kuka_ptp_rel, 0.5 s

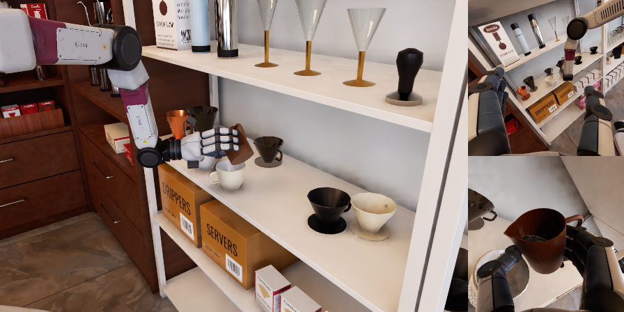R joints 87 12 4 72 64 88 31, 553 -549 142, 23 -97 3, -71 -15 69, 59, tips 0 -43 145, 23 33 147, 0 34 147, -23 36 146. L joints 143 19 -8 125 -94 76 80, 460 119 405, 30 -95 -8, -88 -24 -41, 126, tips 0 76 145, 23 -74 147, 0 -74 147, -23 -74 147. Torso joints 296. Camera -433 -729 535, 91 17 -39, 17 -99 -2

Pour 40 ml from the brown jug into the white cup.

R: PTP_REL {A1 0.27, A2 2.90, A3 -1.74, A4 4.63, A5 -2.44, A6 -0.68, A7 5.48}
R: GRIP(45.0)
L: PTP_REL {A1 0.03, A2 -0.02, A3 0.02, A4 0.05, A5 0.03, A6 -0.03, A7 -0.03}
